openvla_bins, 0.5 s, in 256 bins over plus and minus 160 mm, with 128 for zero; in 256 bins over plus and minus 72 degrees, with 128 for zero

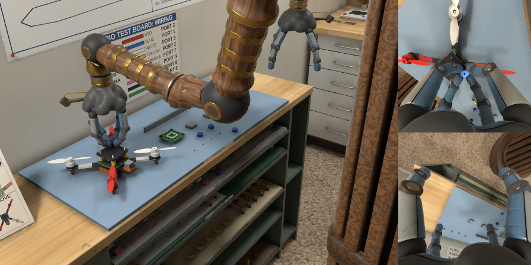R 342 -269 1546, 4 87 49, -83 30 -47, 195, tips 0 -110 179, 109 0 179, 0 109 179, -109 0 179. L -264 20 1289, 4 87 49, -89 -19 41, 18, tips 0 19 180, 19 0 179, 0 -19 180, -19 0 180. Base. Camera 1598, -3 -87 -49

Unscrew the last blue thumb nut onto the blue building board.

128 128 128 128 128 128 255 128 128 128 128 128 128 128 128 128 128 128 128 128 128 128 128 128 128 2 128 120 124 121 128 123 128 135 123 135 128 123 128 128 128
